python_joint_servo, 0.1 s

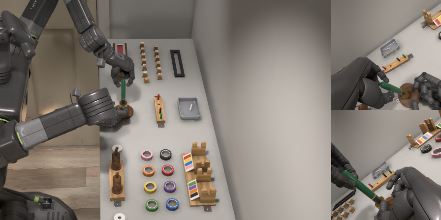R joints 121 -7 -128 128 -164 94 39, 428 121 68, 50 82 -26, 85 -52 0, 14, tips 17 26 106, 17 68 107, 6 43 74, -10 40 66, -21 39 60. L joints 156 38 -127 127 88 -65 90, 443 149 146, 1 0 -100, -99 -12 -1, 10, tips 15 -29 125, 15 -65 126, 7 -43 74, -10 -40 66, -22 -39 59. Torso joints 189. Base. Camera 407 -1275 1343, 10 73 -68, 99 -8 6
right.servo_j([2.116, -0.130, -2.228, 2.227, -2.855, 1.648, 0.679])
right.gripper.move(0.014)
right.move_thumb(0.017, 0.026, 0.106)
right.move_index(0.017, 0.068, 0.107)
right.move_middle(0.006, 0.043, 0.074)
right.move_ring(-0.010, 0.040, 0.066)
right.move_little(-0.021, 0.039, 0.060)
left.servo_j([2.725, 0.664, -2.220, 2.216, 1.534, -1.138, 1.565])
left.gripper.move(0.010)
left.move_thumb(0.015, -0.029, 0.125)
left.move_index(0.015, -0.065, 0.126)
left.move_middle(0.007, -0.043, 0.074)
left.move_ring(-0.010, -0.040, 0.066)
left.move_little(-0.022, -0.039, 0.059)
torso.move(0.189)
base.move(0.000, 0.000, 0.000)

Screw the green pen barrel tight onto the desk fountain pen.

right.servo_j([2.118, -0.131, -2.225, 2.227, -2.852, 1.649, 0.677])
right.move_thumb(0.018, 0.026, 0.107)
left.servo_j([2.700, 0.670, -2.190, 2.210, 1.534, -1.176, 1.582])
left.gripper.move(0.003)
left.move_thumb(0.015, -0.034, 0.125)
left.move_index(0.016, -0.059, 0.126)
left.move_middle(0.007, -0.043, 0.075)
left.move_little(-0.021, -0.039, 0.059)
